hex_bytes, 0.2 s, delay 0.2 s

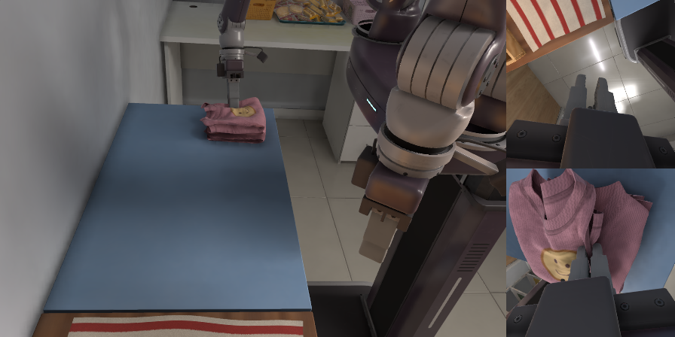R -17 547 1023, 8 90 -42, -18 43 89, 7. L 172 341 318, 0 100 0, 52 0 85, 15. Base. Camera 1391, 4 60 80, 100 -7 0

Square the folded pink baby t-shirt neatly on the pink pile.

7FC8117EB81881F841EF4800800800800800800D72800800800
